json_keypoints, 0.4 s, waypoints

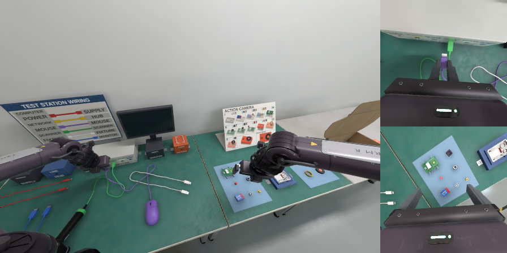R 496 -168 179, 34 0 -94, 0 -100 0, 110. L 426 566 88, 30 15 -94, 46 -89 0, 15. Base. Camera 138 20 710, 76 17 -63, 22 -98 0
{"right": {"points": [454.9, -168.0, 291.4, 496.2, -103.3, 178.6, 496.2, -233.3, 179.0]}, "left": {"points": [389.0, 547.5, 200.8, 433.6, 550.6, 88.1, 417.5, 581.5, 87.9]}, "base": [0.0, 0.0, 0.000]}

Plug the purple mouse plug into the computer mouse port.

{"right": {"points": [455.6, -167.6, 291.2, 496.9, -103.0, 178.3, 496.9, -233.0, 178.7]}, "left": {"points": [393.1, 583.9, 163.3, 434.2, 593.1, 50.5, 425.2, 610.9, 50.4]}}
